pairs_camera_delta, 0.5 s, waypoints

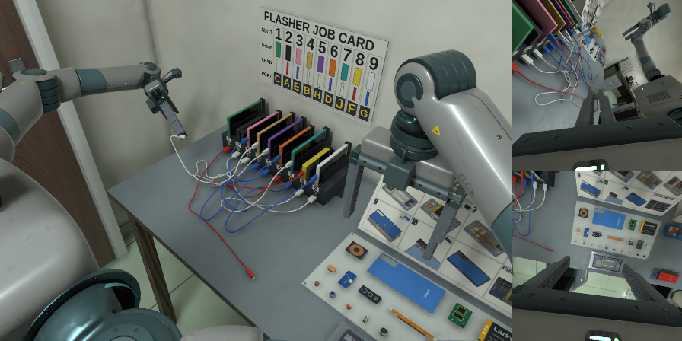R 216 95 614, 1 77 64, 77 40 -50, 128. L -217 -109 1087, 49 75 -44, -18 -40 -90, 12. Base. Camera 756, -1 -77 -64

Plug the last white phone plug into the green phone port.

R: position x=+0 y=+0 z=+0 rotation rx=+0.1 ry=+0.0 rz=+0.0 | L: position x=+33 y=-6 z=+42 rotation rx=-16.0 ry=-24.5 rz=-23.8 grip=-12 | base forward=+0 left=+0 turn_left=+0.0
